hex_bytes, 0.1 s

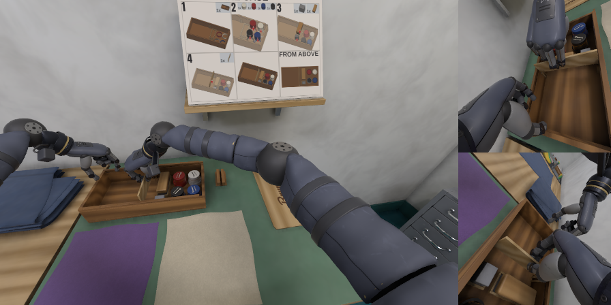R -293 435 428, -7 97 22, -99 -4 -12, 0, tips 15 38 124, 22 53 125, 7 54 125, -10 43 56, -22 42 51. L -428 419 443, 0 100 0, -72 0 -69, 31, tips 15 -15 124, 15 -78 125, 6 -44 74, -9 -41 66, -21 -39 59. Base. Head -11 37. Camera 1320, 0 60 80, 100 0 0

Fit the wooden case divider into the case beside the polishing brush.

8017FB8157F47EF803FFF800800800800800800800800800800800800800800800800800800800800800AB8800800800800800800800800800800800800800800800800800800800800
